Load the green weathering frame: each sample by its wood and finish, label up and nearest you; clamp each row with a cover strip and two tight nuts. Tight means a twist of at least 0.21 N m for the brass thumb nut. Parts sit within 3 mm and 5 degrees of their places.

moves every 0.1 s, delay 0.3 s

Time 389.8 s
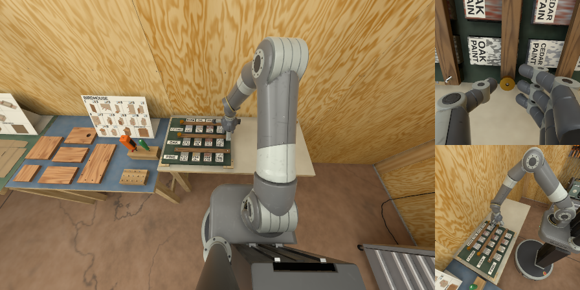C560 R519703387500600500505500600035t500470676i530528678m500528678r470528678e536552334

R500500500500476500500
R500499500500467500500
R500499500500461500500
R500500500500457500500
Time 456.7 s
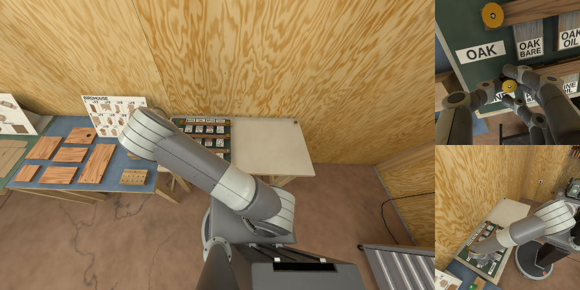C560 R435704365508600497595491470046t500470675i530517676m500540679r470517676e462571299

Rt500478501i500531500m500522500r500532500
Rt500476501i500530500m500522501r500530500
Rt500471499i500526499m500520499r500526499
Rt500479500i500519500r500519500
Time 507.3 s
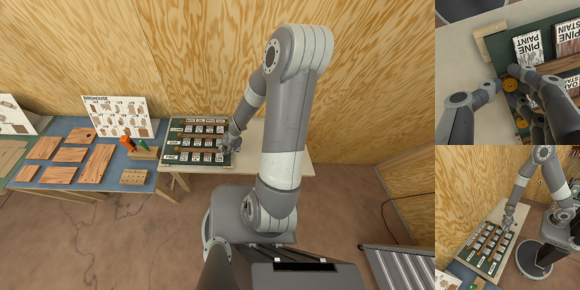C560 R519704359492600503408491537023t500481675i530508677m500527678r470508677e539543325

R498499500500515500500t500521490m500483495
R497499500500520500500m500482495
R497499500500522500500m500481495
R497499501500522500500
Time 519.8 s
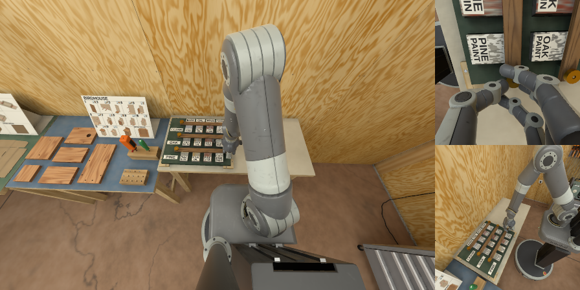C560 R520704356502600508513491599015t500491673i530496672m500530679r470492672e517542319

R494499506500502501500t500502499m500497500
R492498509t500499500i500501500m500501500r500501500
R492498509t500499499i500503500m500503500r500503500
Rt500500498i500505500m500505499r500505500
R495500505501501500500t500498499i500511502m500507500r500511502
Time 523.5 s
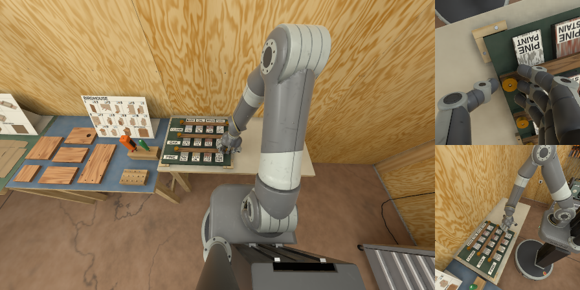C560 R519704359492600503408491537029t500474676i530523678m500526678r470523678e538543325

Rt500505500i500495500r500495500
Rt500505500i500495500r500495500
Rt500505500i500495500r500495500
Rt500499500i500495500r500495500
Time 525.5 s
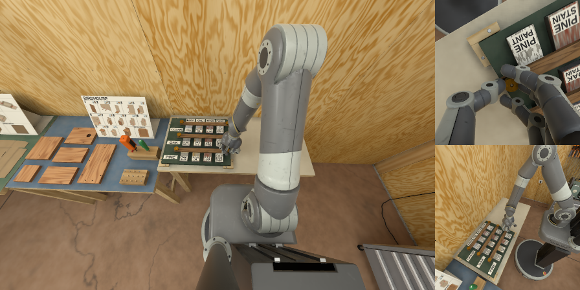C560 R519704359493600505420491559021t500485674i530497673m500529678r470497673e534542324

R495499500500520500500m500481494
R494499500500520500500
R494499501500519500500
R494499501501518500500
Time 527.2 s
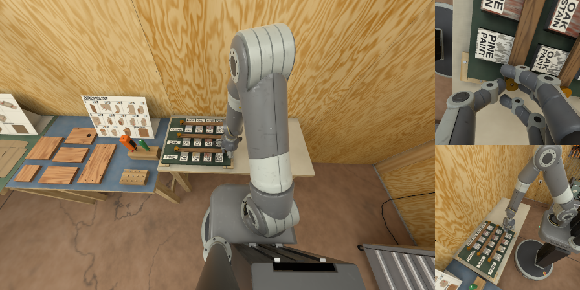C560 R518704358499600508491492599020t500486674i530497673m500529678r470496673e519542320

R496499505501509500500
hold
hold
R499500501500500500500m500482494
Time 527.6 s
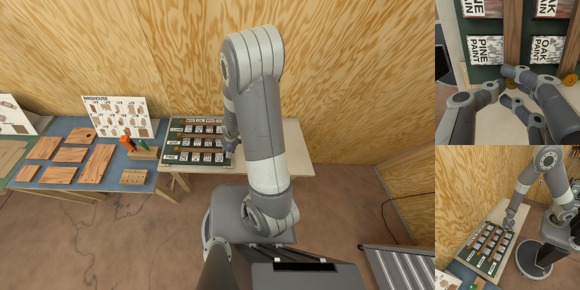C560 R519704358502600508514492599018t500486674i530497673m500528678r470496673e515542319

hold
Rt500518492i500499500m500480494r500498500
hold
R500500500500500500500m500479493
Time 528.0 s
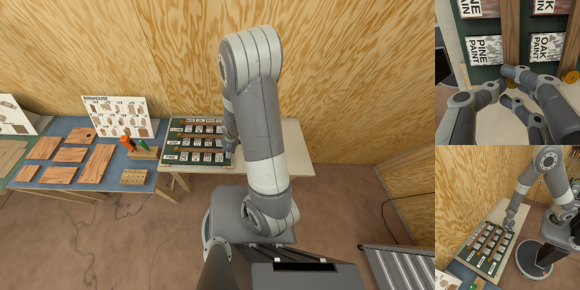C560 R519704357502600508514492599018t500487674i530497673m500528678r470496673e515542319

Ri500499499
hold
hold
R500500500
Rm500477493
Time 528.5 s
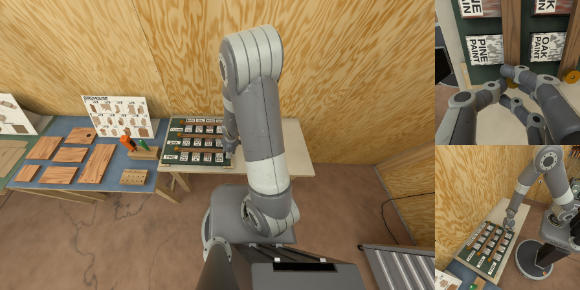C560 R519704357502600508514492599017t500489674i530496672m500529678r470495673e515542319

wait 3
R498500502t500509496m500487496
R495499505500501501500t500501500m500499500
R494499507501501501500t500499500i500501500m500501500r500502500
Rt500498499i500503500m500503500r500503500
R495500505t500499499i500505501m500504500r500505501
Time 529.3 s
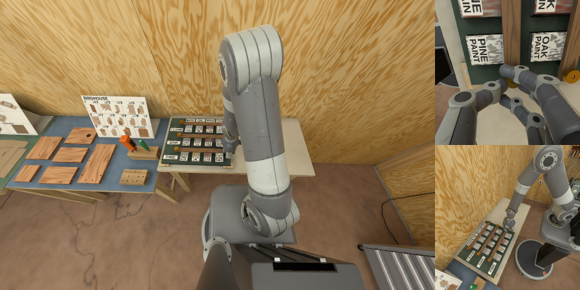C560 R519704357501600508515492599019t500487675i530496672m500529679r470495673e515542319

Rt500496499i500513502m500507500r500513502
Rt500488500i500523504m500511500r500521503
Rt500486500i500524505m500507500r500519503
Rt500486500i500519504m500502500r500520504
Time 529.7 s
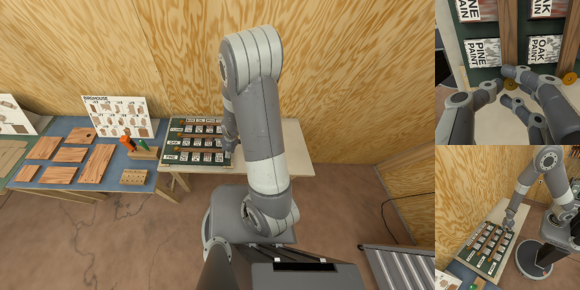C560 R518704358501600508515491599029t500481675i530501673m500533679r470500674e515542319

Rt500495500i500511502m500496499r500514502
Rt500500501m500494500
R500499500t500502500m500493499
R500498501498500500500t500502500i500502500m500493500
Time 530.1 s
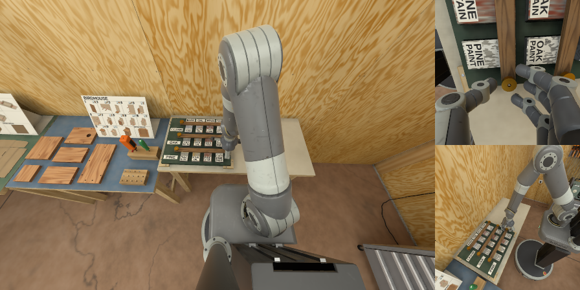C560 R518704359501600509515491598047t500467675i530526678m500537678r470525678e515542319

R501498503493500501500m500494500
R501498504492500501500t500501500
hold
R500500500498500500500
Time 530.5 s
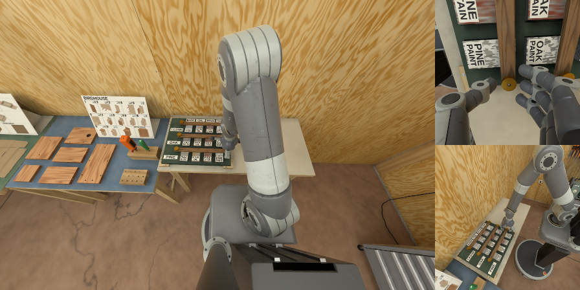C560 R518703359501600504515496599038t500469676i530528678m500531678r470528678e515542320

Rm500499500
hold
R501500500500497500500
R501500499500490500500
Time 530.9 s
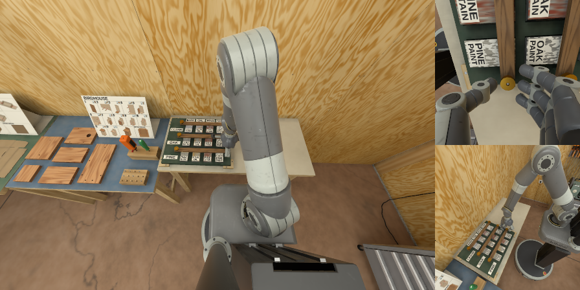C560 R518703360500600500515500599035t500470676i530528678m500528678r470528678e515543320

R500500499500480500500
R500500500500469500500
R501500500500459500500
R500500500500452501500
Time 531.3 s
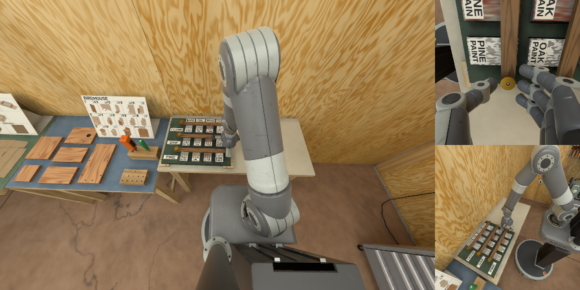C560 R518703359500600500499500600035t500470676i530528678m500528678r470528678e516543321

R500500500501450501500
R502501500502453503500
R502501499503461504500
R503501499503471505500
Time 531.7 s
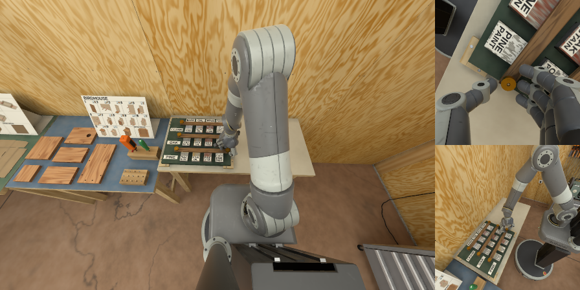C560 R518703359499600501428499569035t500470676i530528678m500528678r470528678e524542322

R502501499502482505500
hold
hold
hold
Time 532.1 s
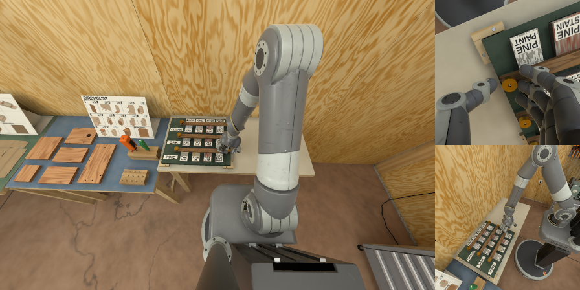C560 R519704359493600503408492538035t500470676i530528678m500528678r470528678e537542324

R500500500500500500500t500505500i500496500m500495500r500496500
hold
Ri500496500m500499500
Rt500504500i500496500r500496500
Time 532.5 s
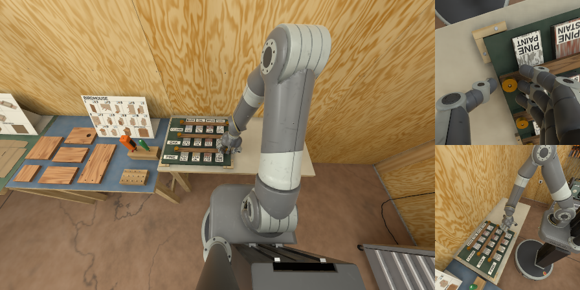C560 R519704359492600503407491537034t500470676i530528678m500527678r470527678e538542324

Rt500504500i500496500r500496500
Rt500504500i500496500
Rt500504500i500496500r500496500
Rt500504500i500496500r500496500
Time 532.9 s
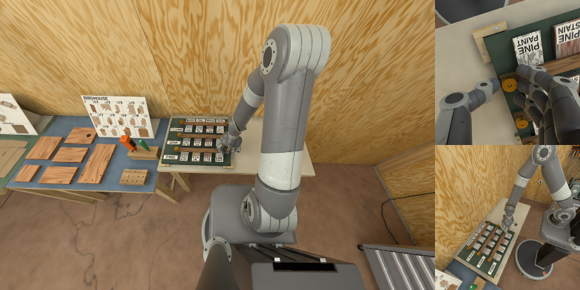C560 R519704359492600503407491537028t500476676i530523678m500527678r470522678e538542324

Rt500504500i500496500
Rt500504500i500496500r500496500
Rt500499500i500496500r500496500
Ri500496500
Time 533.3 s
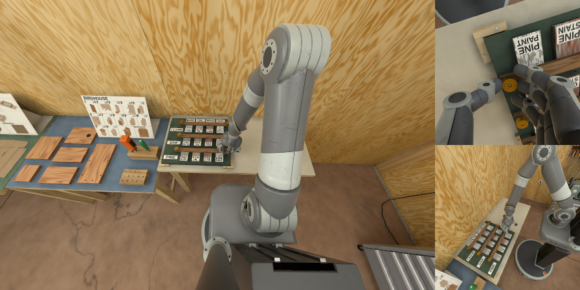C560 R519704359492600503407491537024t500480676i530518678m500527678r470518678e538542324

Ri500496501r500496501
Ri500496500r500496500
Ri500495500r500496500
Ri500494500r500495500
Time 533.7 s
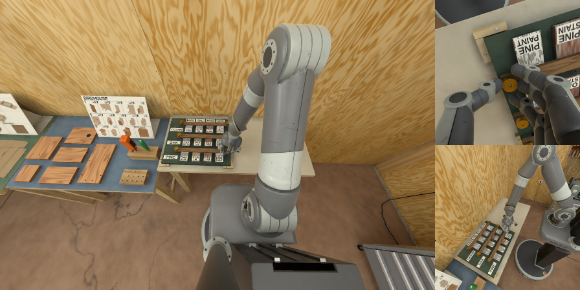C560 R519704359492600503407491537025t500479676i530513678m500527678r470513678e538542324

Rr500495500
Rt500508498i500497499m500495499r500497499
Rt500517493i500494496m500490497r500494496
Rt500525488i500490494m500486495r500490494
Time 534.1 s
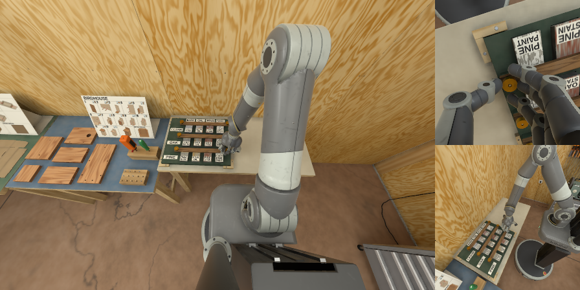C560 R519704359492600503407491537025t500479676i530507678m500527678r470508678e538542324

R500500500500503500500t500522489m500486495
R499500500500509500500t500521490i500494497m500483495r500494498
R498499501501515500500t500519491i500497499
R497499501501520500500m500481495
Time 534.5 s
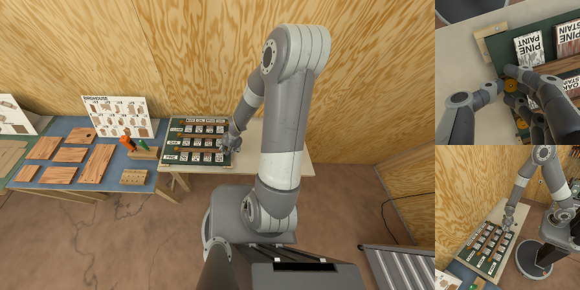C560 R519704359492600503409491541020t500485674i530498673m500528678r470499673e537543325

R497499500500522500500
R497499501500522500500m500480494
R497499501500522500500
R496499500500521500500
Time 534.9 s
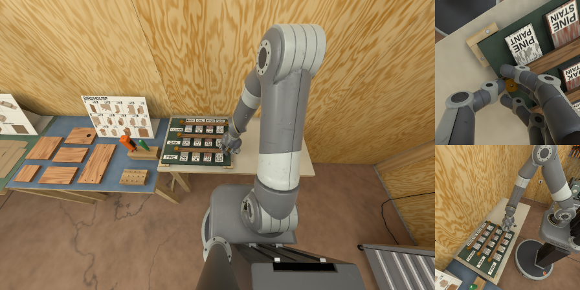C560 R519704359493600505422491562021t500485674i530497672m500529679r470498673e534542324

R495499500500520500500
R495499500500519500500
R495499500500518500500
R494499501500518500500
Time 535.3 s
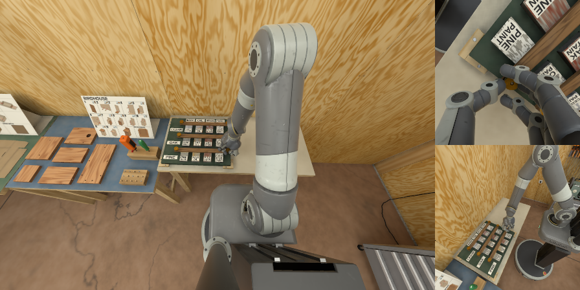C560 R519704359495600507448491585020t500485674i530496672m500528679r470497673e529542323

R495499501501518499500t500518492
R497499502501517499500t500519492m500480493r500499500
R497499503501513500500
Rm500479493
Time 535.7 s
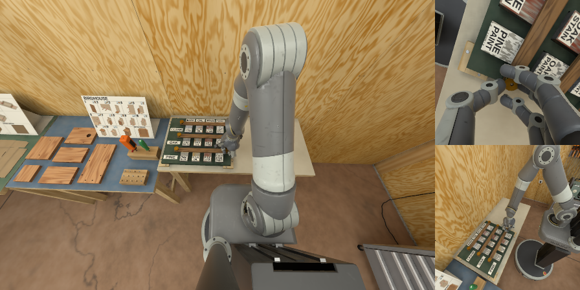C560 R519704358498600508472492596020t500485674i530496672m500528679r470497673e524541321

R499500503500502500500
hold
hold
R498500503501506500500
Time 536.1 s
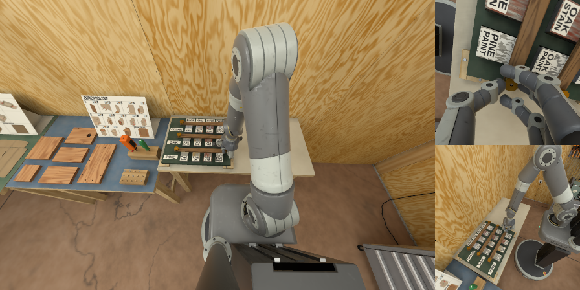C560 R518704358498600508480492598020t500485674i530496672m500528679r470497673e522542321

R498500503501513500500
R498500503501516500500
R497499504500516500500
R496499504500516500500t500518491
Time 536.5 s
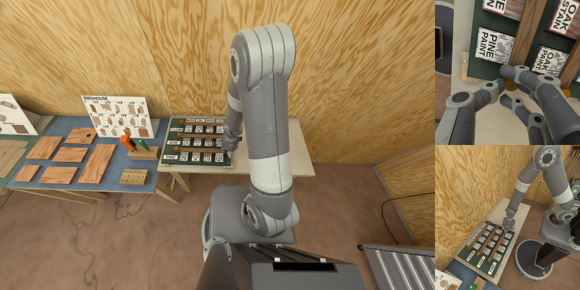C560 R518704358499600508489492599020t500485674i530496672m500529679r470497673e520542320

R496500504501515500500
R496500504501510500500
Rt500518492
R496499505
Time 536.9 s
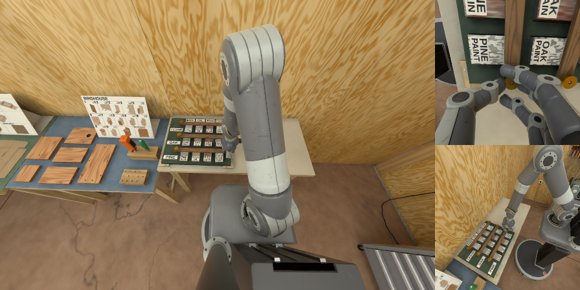C560 R519704358501600508514492599018t500486674i530496672m500527678r470497673e515542319

hold
R495499505501501500500
R495499505501506500500
R494500506501511501500
R493500506501515501500
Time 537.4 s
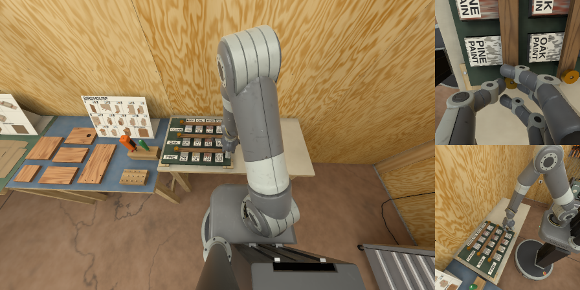C560 R518704358502600508516492598018t500486674i530496672m500527678r470497673e514542319

R493499507501516500500t500520490m500483495
R493500507501516500500e480504494
R495500507501515500500e482504495
R497499507501510500500e490502497
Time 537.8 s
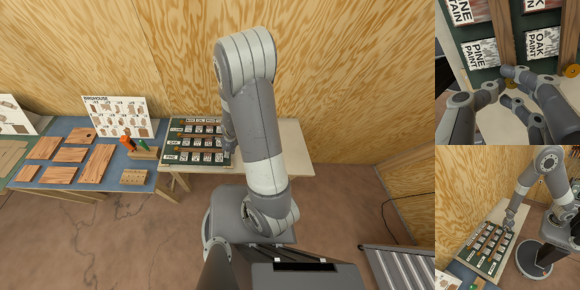C560 R517704358503600507535492593020t500485675i530496672m500528679r470497673e510543318

hold
hold
R500500501500500500500
hold
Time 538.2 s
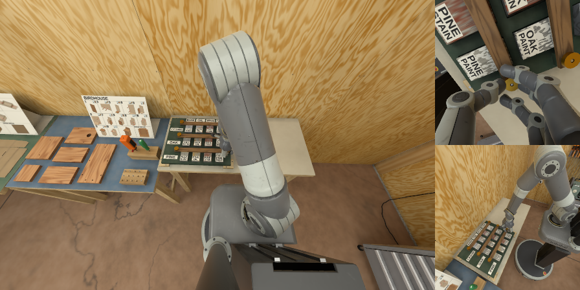C560 R517704358504600507548492587020t500485674i530496672m500528679r470497673e506544317

Rt500520490i500499500m500479494r500499500
R500500502
R500500500
hold
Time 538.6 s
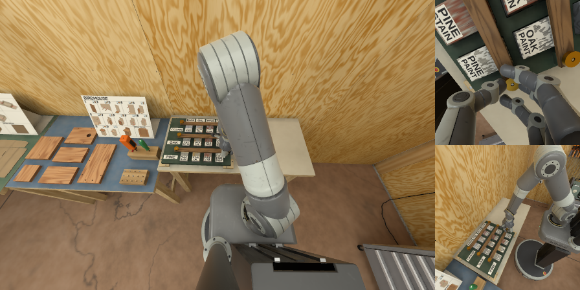C560 R517704357504600507548492587020t500487674i530496672m500530679r470496673e506544316

hold
hold
R500500500
Ri500499500m500477493
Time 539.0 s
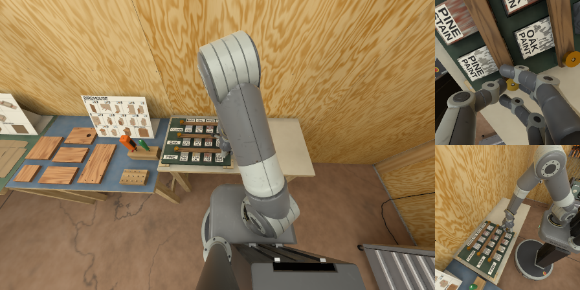C560 R517704357504600507548492587020t500487674i530496672m500530679r470496673e506544316

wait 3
R500500502500500500500t500510496m500487497
R500499506t500501500m500499500
R500499508t500499500i500502500m500501500r500502500
Rt500499499i500503500m500503500r500503500
Rt500499499i500505501m500505500r500505501
R500500503t500496499i500513502m500507500r500513502
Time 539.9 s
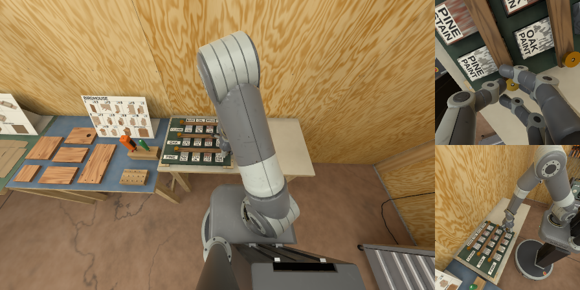C560 R517704358505600507548492587023t500484675i530495672m500530679r470496673e505544316

Rt500485499i500521503m500513499r500526504
Rt500474499i500536505m500519499r500532504
Rt500473499i500531504m500514499r500525503
Rt500486500i500523502m500506499r500520501
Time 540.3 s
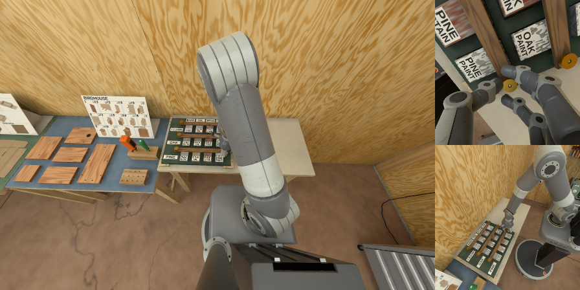C560 R517704359504600507548491587034t500479675i530503673m500536679r470504674e505544316

Rt500497501m500498500r500512501
Ri500505500m500495499
Rm500493500
Ri500501500m500493500
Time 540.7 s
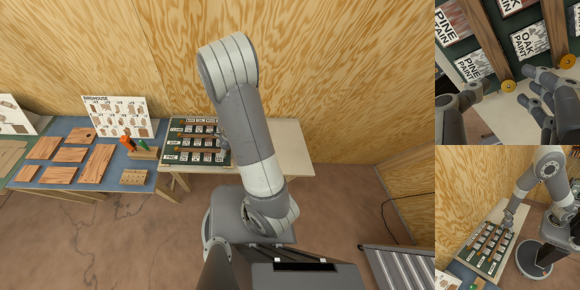C560 R517704359505600507548491587072t500455675i530537678m500550678r470535678e505544316

R500497500m500494500r500501500
R500494500
R500488500i500501500
R500480500
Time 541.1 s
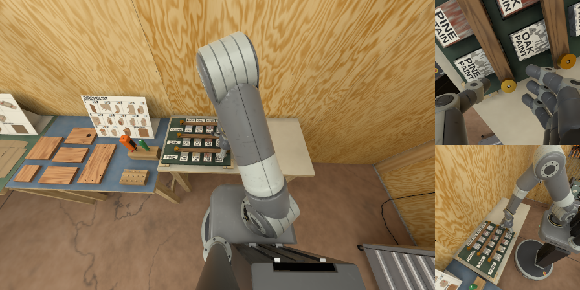C560 R517704359505600507548491587063t500457676i530540678m500543678r470540678e505544316

R503472499
R508465499
R516463499499500501500
R526465499498500501500
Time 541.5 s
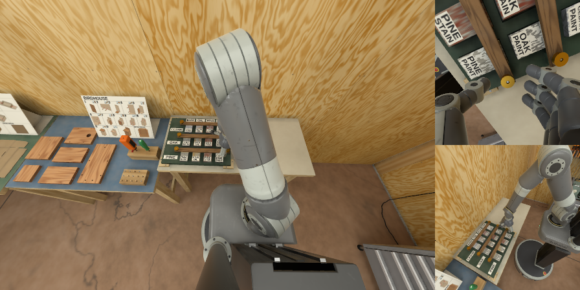C560 R517695359504600508548491587060t500457676i530540678m500541678r470540678e506539308

R534469498497500501500
R538474497
R541477497498500500500
R542478498497500500500
